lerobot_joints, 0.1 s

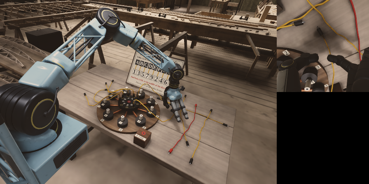R joints -11 69 -53 90 61 54 62, 735 -293 921, -3 -5 -100, -55 -84 6, 24, tips 0 -24 158, 30 125 157, 0 23 160, -30 122 159. Torso joints 645. Base. Camera -123 -454 1621, 75 35 -56, 46 -88 6
{"j1.pos": -10.9, "j2.pos": 69.0, "j3.pos": -53.1, "j4.pos": 89.6, "j5.pos": 60.5, "j6.pos": 54.1, "j7.pos": 61.5, "grip.pos": 16, "thumb_x.pos": 0.0, "thumb_y.pos": -24.4, "thumb_z.pos": 157.6, "index_x.pos": 30.3, "index_y.pos": 125.0, "index_z.pos": 156.7, "middle_x.pos": 0.0, "middle_y.pos": 22.7, "middle_z.pos": 159.8, "ring_x.pos": -30.3, "ring_y.pos": 122.4, "ring_z.pos": 159.1, "t1.pos": 644.6, "forward.pos": 0.0, "left.pos": 0.0, "turn_left.pos": 0.0}

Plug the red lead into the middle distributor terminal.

{"j1.pos": -11.5, "j2.pos": 67.0, "j3.pos": -54.1, "j4.pos": 91.0, "j5.pos": 59.0, "j6.pos": 54.5, "j7.pos": 61.0, "grip.pos": 15, "thumb_x.pos": 0.0, "thumb_y.pos": -25.1, "thumb_z.pos": 158.0, "index_x.pos": 30.3, "index_y.pos": 124.9, "index_z.pos": 156.8, "middle_x.pos": 0.0, "middle_y.pos": 23.1, "middle_z.pos": 159.8, "ring_x.pos": -30.3, "ring_y.pos": 125.0, "ring_z.pos": 156.6, "t1.pos": 644.6, "forward.pos": 0.1, "left.pos": 0.0, "turn_left.pos": 0.0}
